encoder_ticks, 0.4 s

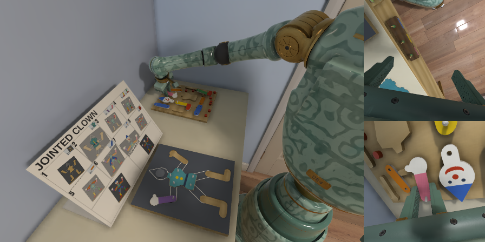R joints -10 60 20 67 77 -107 66, 217 -731 32, -29 -24 -93, 81 45 -37, 20. L joints 106 33 -111 115 -114 86 -124, 412 119 178, 0 0 -100, 0 100 0, 110. Torso joints 337. Base. Camera 596 7 603, -39 -61 -69, -85 53 1
1933,2736,2272,2812,2923,835,2802,20,3258,2418,788,3356,748,3029,634,110,337,0,0,2048

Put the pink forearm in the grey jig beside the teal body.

1886,2756,2327,2859,2971,779,2837,18,3258,2418,788,3356,748,3028,635,110,337,0,0,2048
